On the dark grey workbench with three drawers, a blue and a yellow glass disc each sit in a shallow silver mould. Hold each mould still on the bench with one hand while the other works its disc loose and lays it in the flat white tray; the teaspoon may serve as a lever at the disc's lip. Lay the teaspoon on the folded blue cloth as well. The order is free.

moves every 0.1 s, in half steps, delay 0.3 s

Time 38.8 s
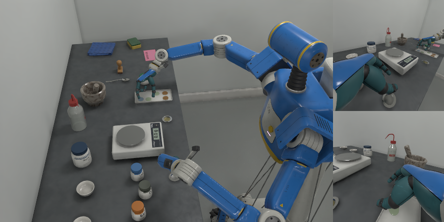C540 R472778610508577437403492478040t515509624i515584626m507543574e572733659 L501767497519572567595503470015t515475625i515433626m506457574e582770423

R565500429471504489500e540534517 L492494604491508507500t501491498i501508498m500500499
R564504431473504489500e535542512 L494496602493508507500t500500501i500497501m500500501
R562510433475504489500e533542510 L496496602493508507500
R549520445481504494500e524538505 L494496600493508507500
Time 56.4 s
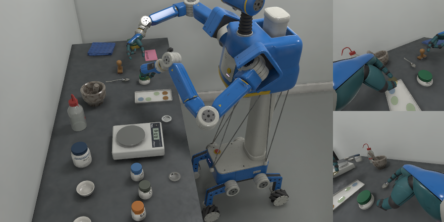C540 R450765693526565428406499465041t515509624i515585625m507544574e533728774 L469757629487588546599511508006t515470625i516443625m507455566e542760547

hold
hold
hold
hold
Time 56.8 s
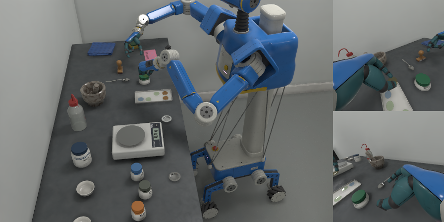C540 R448765695527565429407499464041t515509624i515585625m507544574e531728778 L468757632487588546599510509006t515470625i516443625m507455566e541760551

hold
L500512502
L500528498
L502544496
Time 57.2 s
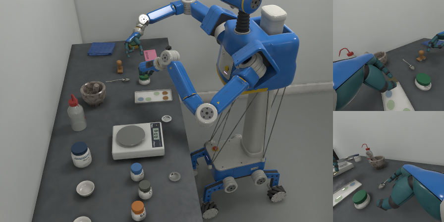C540 R449765695527565429407499464041t515509624i515585625m507544574e531728778 L468757631487588546599511509006t515470625i516443625m507455566e541760551

L500552496
L500556498500498500500
L500558498
L500558498
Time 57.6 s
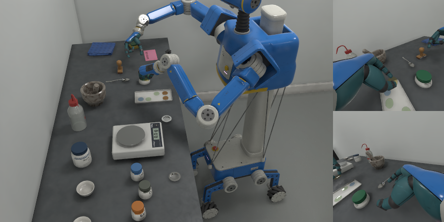C540 R448765695527565429407499464041t515509624i515585625m507544574e531728778 L468765631487588546599510509006t515470625i516443625m507455566e544764551

L500556498
L500548498
L500536498
L502520498
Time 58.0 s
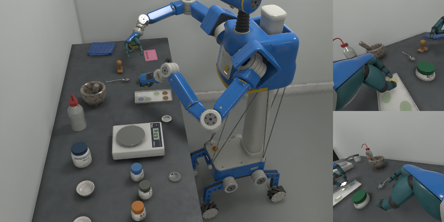C540 R448765695527565429407499464041t515509624i515585625m507544574e531728778 L467778631486588546599510510006t515470625i516443625m507455566e548771552

hold
hold
hold
L502498498
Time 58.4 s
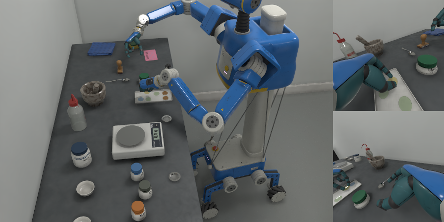C540 R448765695527565429407499464041t515509624i515585625m507544574e531728778 L467783631486588546599510510006t515470625i516443625m507455566e550773552

L502500496
L502504496
L502508496
L502508496
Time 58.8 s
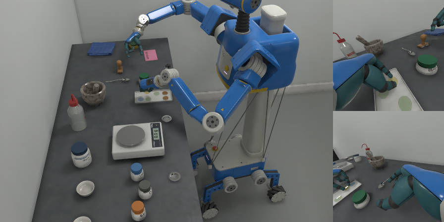C540 R448765695527565429407499464041t515509624i515585625m507544574e531728778 L467783631486588546599510510006t515470625i516443625m507455566e550773552

L502508496
L504508496
L504506498
L502504498
